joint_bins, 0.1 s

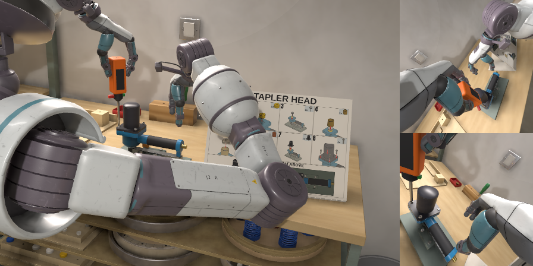R joints 102 38 -46 113 67 -87 24, 735 -66 165, 2 5 -100, 79 61 4, 75, tips 22 10 153, 34 106 155, 9 106 154. L joints 139 49 -70 123 85 -87 50, 627 86 303, 1 2 -100, -91 42 0, 35, tips 22 -30 153, 34 -85 155, 9 -87 154. Torso joints 288. Base. Camera -325 -712 594, 82 44 -37, 49 -87 6

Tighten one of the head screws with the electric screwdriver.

128 128 128 128 128 128 128 161 128 128 128 128 128 128 128 128 128 128 128 128 128 128 128 128 44 128 128 128 128 128 128 128 128 128 128 128 128 128
